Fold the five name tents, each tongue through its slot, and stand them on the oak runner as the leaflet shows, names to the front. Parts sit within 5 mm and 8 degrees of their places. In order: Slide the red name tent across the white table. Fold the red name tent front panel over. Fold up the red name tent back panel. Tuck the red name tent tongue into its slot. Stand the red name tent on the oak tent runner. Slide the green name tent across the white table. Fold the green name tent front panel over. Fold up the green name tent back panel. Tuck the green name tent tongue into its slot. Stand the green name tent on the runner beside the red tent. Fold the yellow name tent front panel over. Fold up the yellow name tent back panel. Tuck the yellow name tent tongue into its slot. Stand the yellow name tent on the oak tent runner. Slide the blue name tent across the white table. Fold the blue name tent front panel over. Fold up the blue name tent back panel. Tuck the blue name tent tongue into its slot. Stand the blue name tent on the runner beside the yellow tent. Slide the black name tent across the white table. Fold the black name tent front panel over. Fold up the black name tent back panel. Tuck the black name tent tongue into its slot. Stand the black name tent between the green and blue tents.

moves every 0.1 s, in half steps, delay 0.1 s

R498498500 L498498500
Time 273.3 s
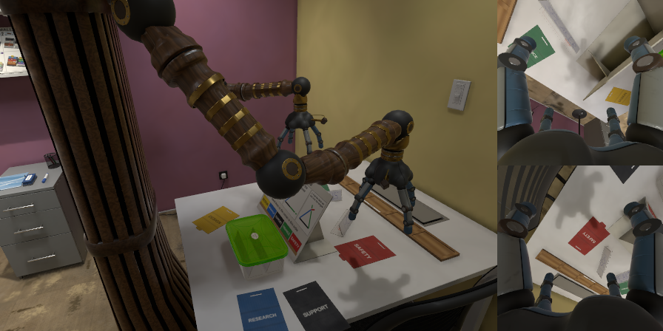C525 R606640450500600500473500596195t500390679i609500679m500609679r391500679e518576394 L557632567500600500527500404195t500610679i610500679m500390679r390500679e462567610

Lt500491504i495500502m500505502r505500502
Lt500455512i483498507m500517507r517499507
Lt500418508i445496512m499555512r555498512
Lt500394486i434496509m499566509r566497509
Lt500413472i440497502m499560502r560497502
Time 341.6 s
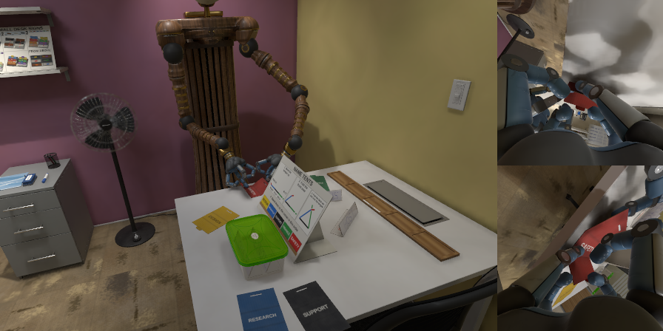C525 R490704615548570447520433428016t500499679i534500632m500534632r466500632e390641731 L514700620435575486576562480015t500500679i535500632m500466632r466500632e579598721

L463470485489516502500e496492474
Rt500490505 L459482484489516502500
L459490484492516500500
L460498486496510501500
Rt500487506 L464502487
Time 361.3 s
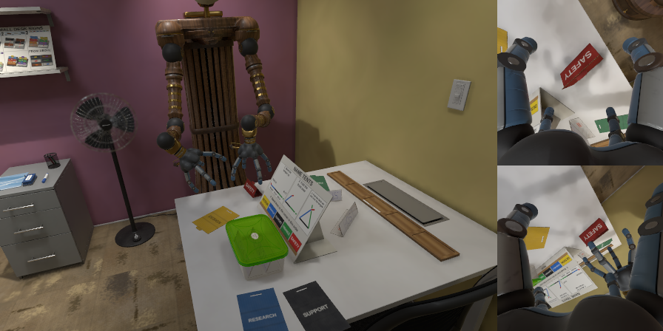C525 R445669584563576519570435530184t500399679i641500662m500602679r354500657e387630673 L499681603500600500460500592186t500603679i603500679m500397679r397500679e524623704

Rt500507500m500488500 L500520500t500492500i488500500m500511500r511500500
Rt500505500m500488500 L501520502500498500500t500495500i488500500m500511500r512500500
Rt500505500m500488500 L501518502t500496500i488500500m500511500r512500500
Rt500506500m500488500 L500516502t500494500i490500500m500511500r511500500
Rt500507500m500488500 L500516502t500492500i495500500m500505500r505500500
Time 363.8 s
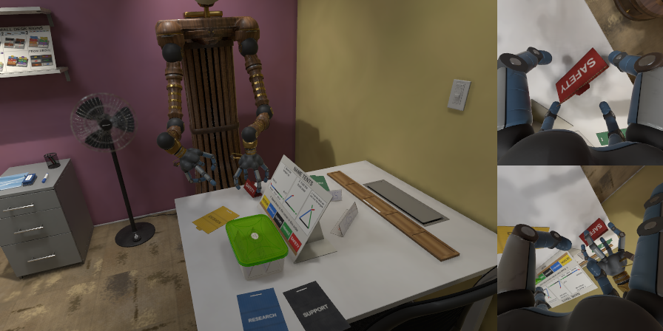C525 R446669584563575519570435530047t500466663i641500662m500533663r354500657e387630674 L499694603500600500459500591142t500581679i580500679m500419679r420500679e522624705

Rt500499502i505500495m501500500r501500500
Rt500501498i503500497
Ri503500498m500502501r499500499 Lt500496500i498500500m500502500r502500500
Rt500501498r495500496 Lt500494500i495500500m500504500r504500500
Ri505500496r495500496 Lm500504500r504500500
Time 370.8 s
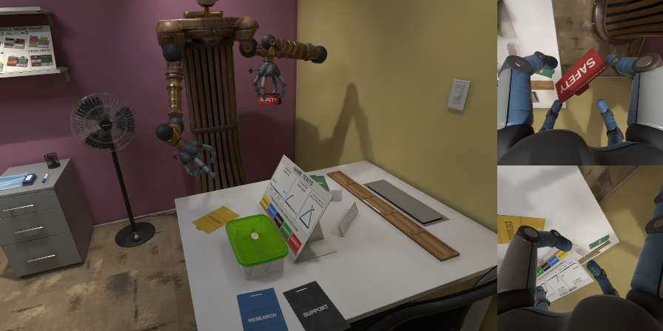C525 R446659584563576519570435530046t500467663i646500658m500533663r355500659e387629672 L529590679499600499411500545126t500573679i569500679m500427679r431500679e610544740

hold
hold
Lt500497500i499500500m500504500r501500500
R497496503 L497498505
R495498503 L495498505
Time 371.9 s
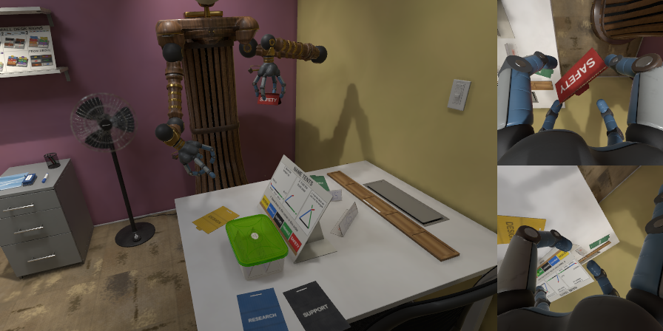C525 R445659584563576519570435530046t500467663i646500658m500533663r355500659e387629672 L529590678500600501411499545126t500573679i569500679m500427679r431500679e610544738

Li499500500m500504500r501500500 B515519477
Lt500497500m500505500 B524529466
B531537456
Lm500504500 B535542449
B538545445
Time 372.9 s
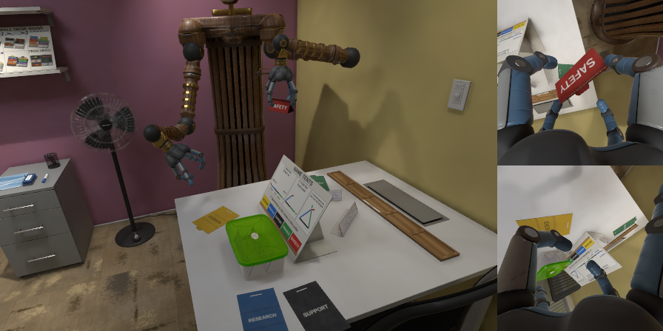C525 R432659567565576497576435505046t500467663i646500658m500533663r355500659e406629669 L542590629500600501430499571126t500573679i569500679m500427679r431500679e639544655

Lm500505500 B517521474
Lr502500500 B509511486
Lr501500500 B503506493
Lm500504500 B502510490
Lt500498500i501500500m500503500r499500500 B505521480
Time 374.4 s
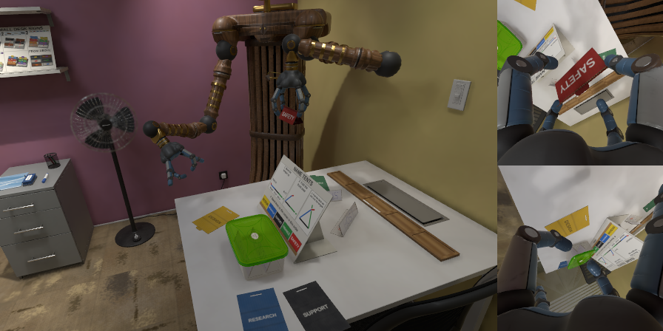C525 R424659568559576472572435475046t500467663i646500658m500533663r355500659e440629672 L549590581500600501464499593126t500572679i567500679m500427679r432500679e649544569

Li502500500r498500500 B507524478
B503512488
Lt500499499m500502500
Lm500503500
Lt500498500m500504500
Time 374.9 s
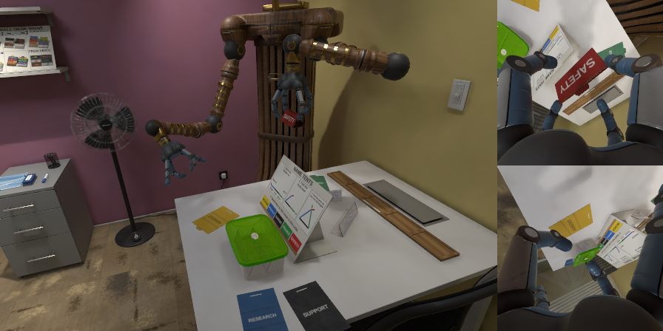C525 R423659569557576468570435471046t500467663i646500658m500533663r355500659e444629672 L549590575500600501469499595127t500573679i569500679m500427679r431500679e648543560

Lt500497500i499500500m500505500r501500500
hold
Lm500504500
hold
Lm500503500
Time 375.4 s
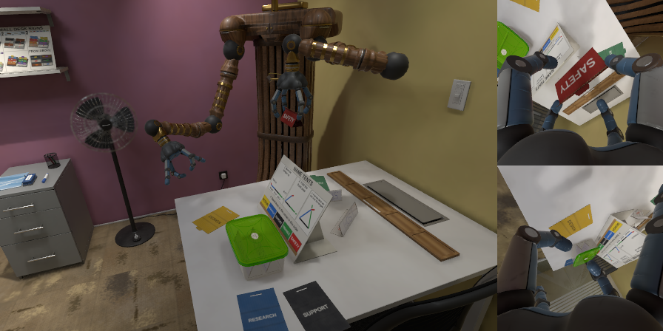C525 R423659569557576469570435471046t500467663i646500658m500533663r355500659e444629672 L549590575500600501469499595126t500573679i568500679m500427679r431500679e649544560

Lt500498500i501500500r499500500
Lm500502500
R499502503 L499502503
R501512502e498512497 L499512503e497516499
R501526502e497528495 L499526503m500503500e497530499
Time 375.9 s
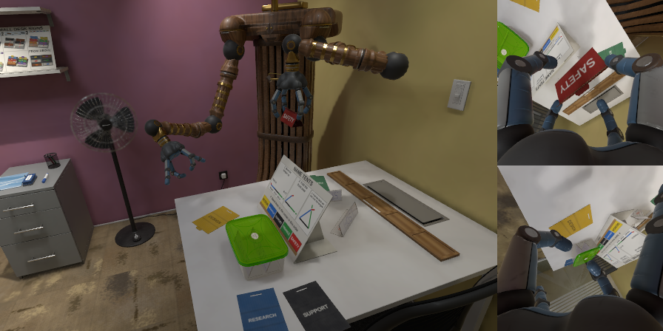C525 R423659569557576469570435471046t500467663i646500658m500533663r355500659e444630672 L549591575500600501469499595127t500573679i569500679m500427679r431500679e648545560

R499540503e498538497 L499540503t500497500i499500500m500504500r501500500e499542498
R498548501e499540498 L499548503e498548501
R501548502e499540498 L499548503e498548501
R501542502e499538498 L499542503e498544501
R499536503e496536498 L499534503e499538498
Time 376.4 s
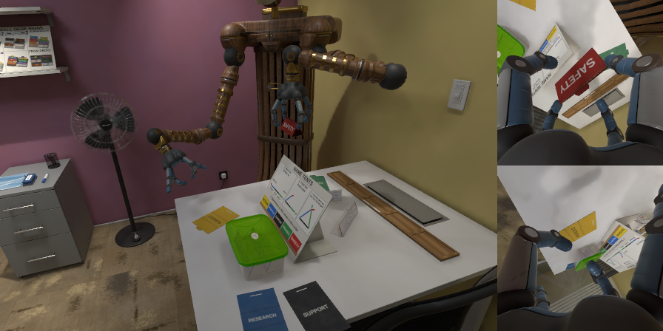C525 R423672569558576469570435471046t500467663i646500658m500533663r355500659e444641672 L549603575500600501469499595126t500573679i568500679m500427679r431500679e649557560

R499536503e496536498 L499536503t500498500i501500500m500503500r499500500e499538498
R499536503e498536497 L499536503e497540499
R499536503e498536497 L499536503e497540499
R499536503e498536497 L499536503e497538499
R499536503e498536497 L499536503e499538498
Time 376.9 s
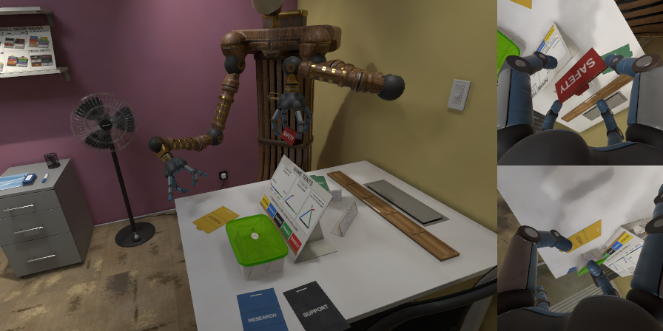C525 R423683569557576469570435471046t500467663i646500658m500533663r355500659e444652672 L549614575500600501469499595126t500573679i569500679m500427679r431500679e649568560

R501528502e497536495 L499528503e498534497
R501516502e494528494 L499514503m500504500r501500500e498522497
hold
hold
hold
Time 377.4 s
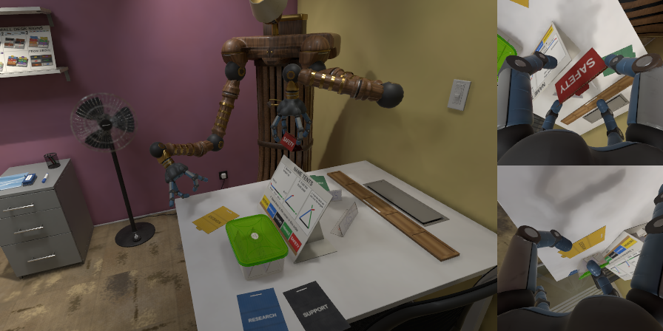C525 R423688569557576469570435471046t500467663i646500658m500533663r355500659e444658672 L549619575500600501469499595126t500573679i569500679m500427679r431500679e648572560

R499500503
hold
L522500486m500503500r499500500e529492517
L565500460500498500500e583442555
L594500442e603422580
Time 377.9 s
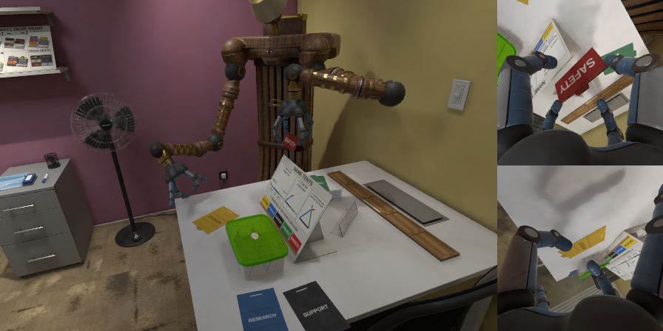C525 R423688569558576469570435471046t500467663i646500658m500533663r355500659e444658672 L555619571500600501469499595126t500573679i569500679m500427679r431500679e657567565

L601498435e592460584
Re498494497 L596498434i499500500m500504500r501500500e573496577
L591498434t500497500e559508569
L591498434e548504562
L592500436e539506556
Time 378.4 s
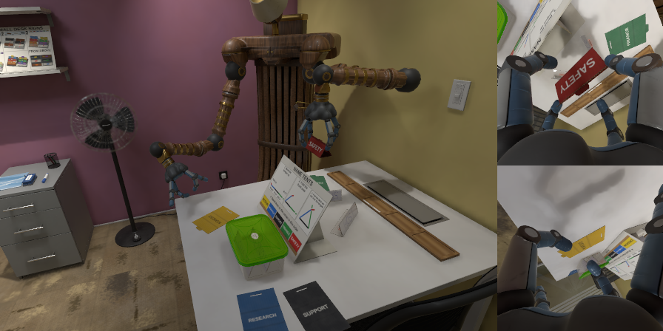C525 R423688569558576469570435471046t500467663i646500658m500533663r355500659e444657672 L581619552499600502469498595126t500573679i568500679m500427679r431500679e678563587

L592498436t500498500i501500500m500503500r499500500e531504547
L592500436e524502539
L593498433e521500534
L592498436e512498523
L592498436e508500516
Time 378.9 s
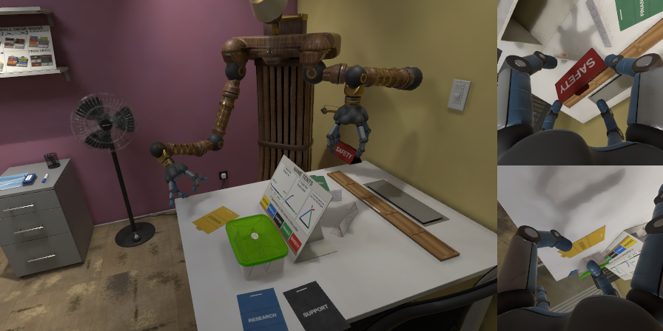C525 R423688569557576469570435471046t500467663i646500658m500533663r355500659e444658672 L607620532499600502468498595126t500573679i569500679m500427679r431500679e686564599

L592498436t500497500i499500500m500504500r501500500e506496510
Re498502497 L592498436e503496505
L591498434e499496498
L591496434e496494493
R499502503e498502497 L590500437t500498500i501500500m500503500r499500500e493496485
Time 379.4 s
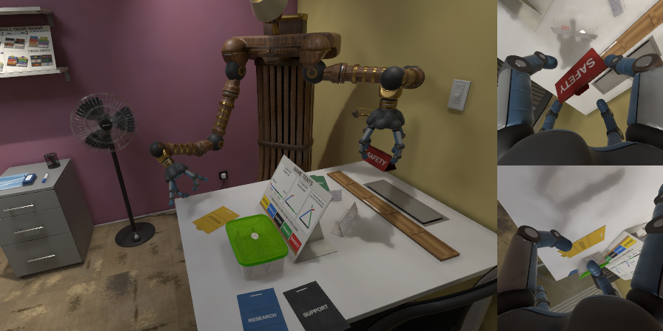C525 R423688569557576469570435471046t500467663i646500658m500533663r355500659e444656672 L634620513499600502468498595126t500572679i568500679m500427679r431500679e687563601

L591498434e491494482
L589498435e487496475
L588496434e483486468
L591498434i499500500m500504500r501500500e478490460
L589500435t500497500e474496457
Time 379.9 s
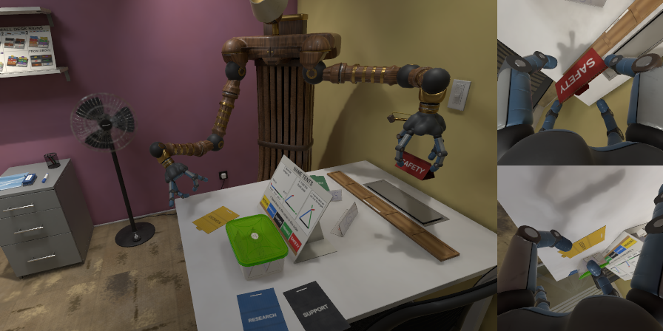C525 R423688569557576469570435471046t500467663i646500658m500533663r355500659e444658672 L660620494499600502468498595126t500573679i569500679m500427679r431500679e684560595

L588510436e468494449
L578534443
L556566458t500498500
L532594476i501500500m500503500r499500500
L511608491
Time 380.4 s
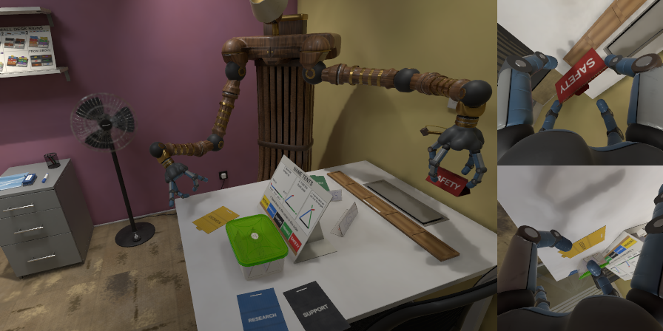C525 R423688569557576469570435471046t500467663i646500658m500533663r355500659e444658672 L679634481499600502468498595126t500573679i568500679m500427679r431500679e676566584

L497614499
L494616501
L494614501i499500500m500504500r501500500
L495614503e477556489
L495592503e478542488
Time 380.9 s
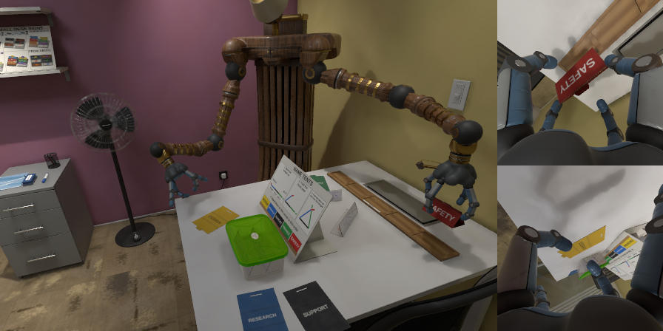C525 R423688569557576469570435471046t500467663i646500658m500533663r355500659e444658672 L679666480500600502468498595126t500573679i569500679m500427679r431500679e672583583

L495544503
L495508503
Li501500500m500503500r499500500
hold
hold
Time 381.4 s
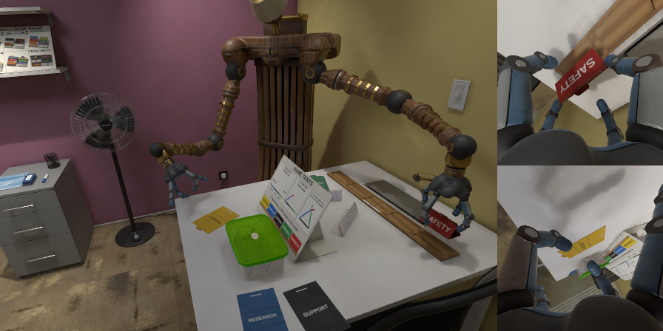C525 R423688569557576469570435471046t500467663i646500658m500533663r355500659e444658672 L679672480500600501468499595126t500573679i569500679m500427679r431500679e671586583

hold
L497496499m500504500
L497496499i499500500r501500500
hold
hold
L493524507499500498500
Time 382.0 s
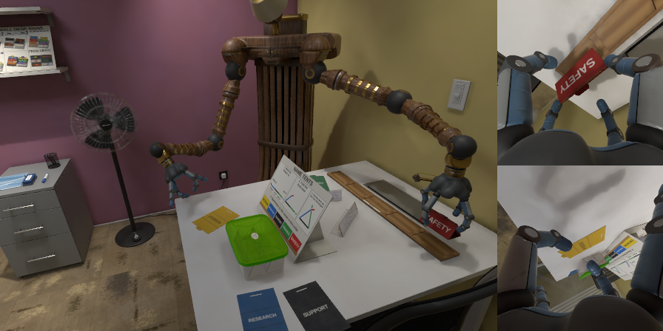C525 R423688569557576469570435471046t500467663i646500658m500533663r355500659e444658672 L678672480500600501468499595126t500573679i568500679m500427679r431500679e671586583

L488552512500500496500
L490562511i501500500m500503500r499500500
L494556506
L498546501e479518485
L498538501
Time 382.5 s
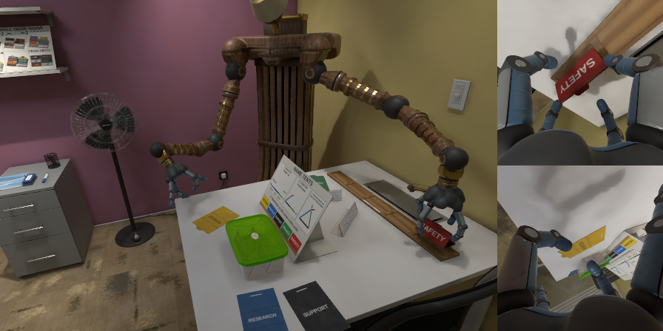C525 R423688569557576469570435471046t500467663i646500658m500533663r355500659e444658672 L677687481502600501468499595126t500573679i569500679m500427679r431500679e667594582

L499526503m500504500
L499518506i499500500r501500500
hold
L499500503
hold
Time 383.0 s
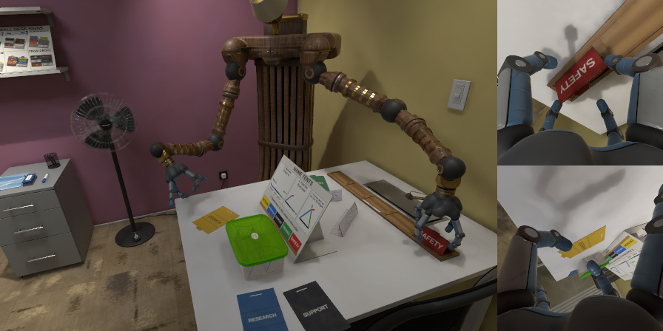C525 R423688569557576469570435471046t500467663i646500658m500533663r355500659e444658672 L677693481502600501468500595126t500573679i568500679m500427679r431500679e666596582

hold
Lt500498500m500503500
Lt500499500m500501500
Lt500501500i501500500m500499500r499500500
Lt500502500i502500500m500498500r498500500
Lt500502500i503500500m500498500r497500500
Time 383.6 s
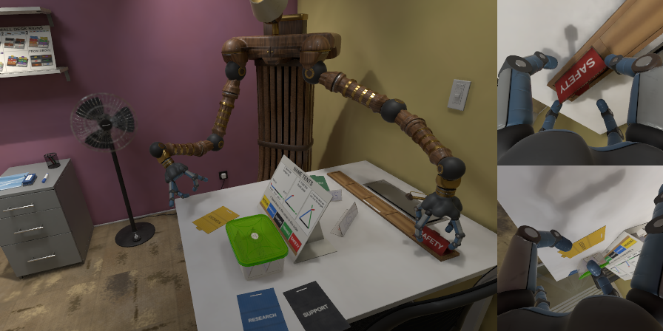C525 R423688569557576469570435471046t500467663i646500658m500533663r355500659e444658672 L677693481502600501468500595130t500574679i570500679m500425679r430500679e666596582

Lt500503500i503500500m500497500r497500500
Lt500502500i506500500m500498500r494500500
Lm500499500
Lm500501500
Lr499500500
L499494503
L499484503
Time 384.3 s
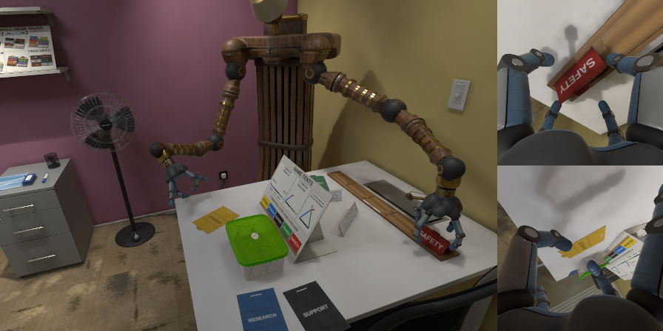C525 R423688569557576469570435471046t500467663i646500658m500533663r355500659e444658672 L677693481502600501468500595133t500576679i575500679m500424679r425500679e666596582

L499470503
L499452503
L498438504
L499424503e515462498
L499422503e514458496
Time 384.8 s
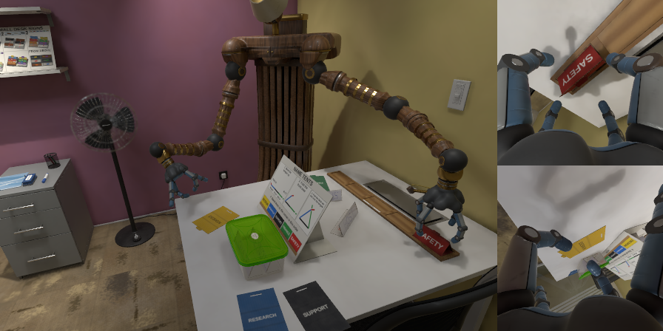C525 R423688569557576469570435471046t500467663i646500658m500533663r355500659e444658672 L677681481502600501468500595132t500576679i575500679m500424679r425500679e671590584

L499448503t500499500
L498482504
hold
L498498501
Rt500501501i499500501r499500499
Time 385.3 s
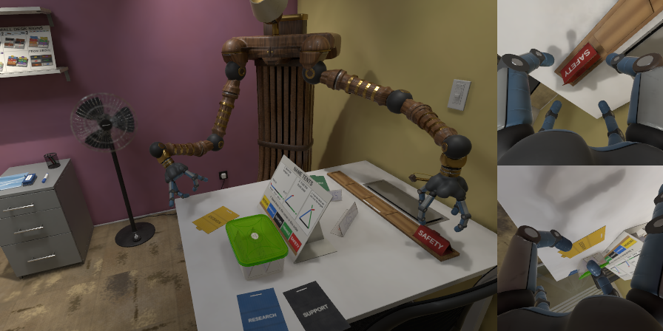C525 R423688569557576469570435471046t500467663i646500658m500533663r355500659e444658672 L677673481502600501468500595132t500576679i575500679m500424679r425500679e672586585

Rt500510504i488500510m500496503r512500510 L499496503
Rt500530507i450502529m500498517r545501526
Rt500548501i417504532m499501524r580502530
Rt500549491i409504520m499500519r587503519
Rt500530490i438503506r564502504
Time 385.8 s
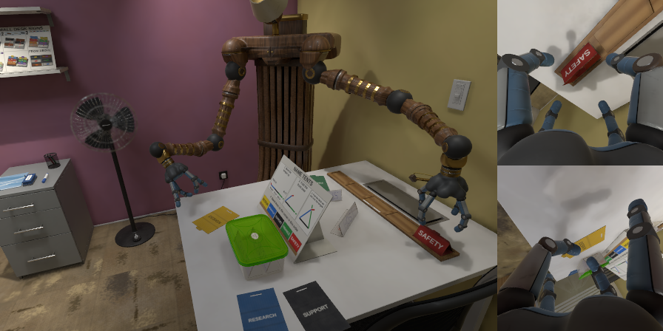C525 R423688569557576469570435471009t500507670i584503690m499535685r420502691e444658672 L677673481502600501468500595132t500576679i575500679m500424679r425500679e672586585

Rt500511494r530501498
Rt500503497i485501498m500494499r501500500
Rt500498502i488499495m500489494r500500498
Rt500495504i488497481m500490482r504499484
Rt500482512i494496460m501496461r505497459
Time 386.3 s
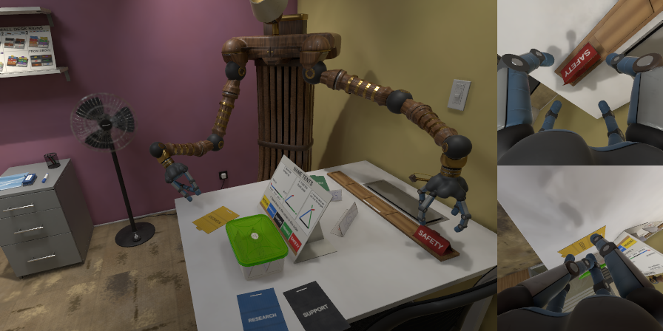C525 R423688569557576469570435471000t500525663i530505688m499529687r468503689e444658672 L677673481502600501468500595132t500576679i575500679m500424679r425500679e672586585

Rt500474517i507496451m501505451r498497449
Rt500475517i512498464m501497458r490498462
Rt500487508m500503477r490500483
Ri504500494m500505494r494500494
Rm500504497r497500498
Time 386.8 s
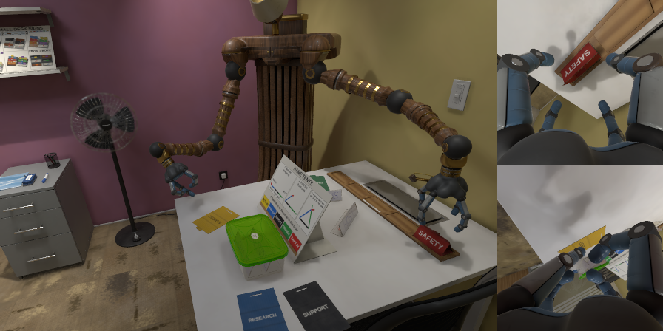C525 R423688569557576469570435471012t500501679i533500633m500532634r468500633e444658672 L677673481502600501468500595132t500576679i575500679m500424679r425500679e672586585

Lt500501500i501500500r499500500
Lt500505501i510500501m500495501r490500501
Lt500516502i531500499m500484502r469500499
Lt500526501i550500491m500473501r450500491
Lt500524499i550500484m500473499r450500484
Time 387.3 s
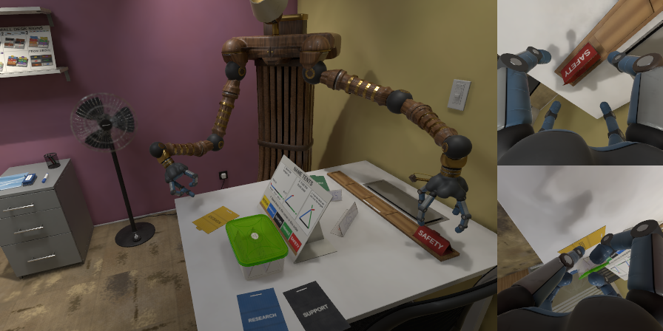C525 R423688569557576469570435471015t500500679i534500632m500535632r466500632e444658672 L677673481502600501468500595155t500588681i597500680m500413681r403500680e672586585

Li531500485r469500485
Lt500508498i516500489r484500489
Lt500506498i511500491r489500491
Lt500503499
Lt500494500m500502499
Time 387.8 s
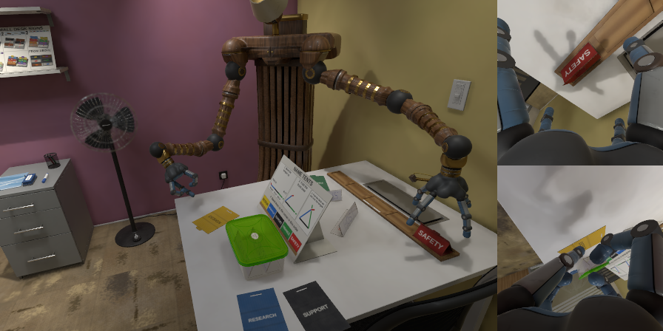C525 R423688569557576469570435471015t500500679i534500632m500535632r466500632e444658672 L677673481502600501468500595195t500610679i643500660m500391679r357500660e672586585

L499494503t500487500m500508499
L499492503t500487500m500511499
Lt500491500m500511500
Lt500494500m500512500
Lt500496500m500512500
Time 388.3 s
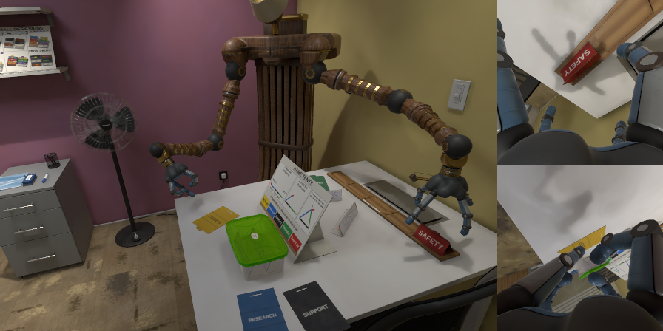C525 R423688569557576469570435471015t500500679i534500632m500535632r466500632e444658672 L677672481502600501468500595173t500595679i645500658m500403679r354500658e672586585

Lt500495500m500512500
Lt500494500m500512500
Lt500492500m500512500
Lt500492500m500512500
R499496503 L499494503t500492500m500512500
